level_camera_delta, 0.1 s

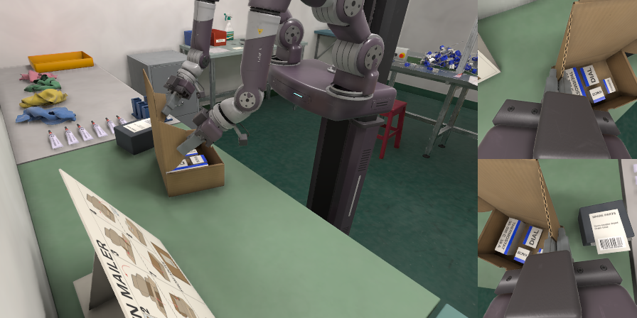R -244 385 960, -48 66 -57, -75 2 66, 6. L -136 383 698, -74 67 6, 6 -2 100, 6. Base. Camera 545, 1 51 86, 100 -2 0

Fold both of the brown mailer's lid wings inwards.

R506500491500518500499 L498503511500481499499 B500500500
